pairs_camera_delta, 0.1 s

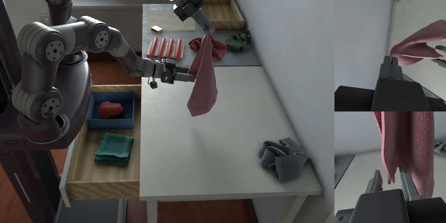R 94 -144 1212, 96 11 26, 12 67 -73, 37. L 136 -296 1058, 67 55 49, -74 49 46, 3. Base. Camera 1015, 2 -74 -67

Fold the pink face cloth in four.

R: position x=+0 y=+0 z=+0 rotation rx=+0.0 ry=+0.0 rz=+0.0 grip=-21 | L: position x=+0 y=+0 z=+0 grip=+2 | base forward=+0 left=+0 turn_left=+0.0
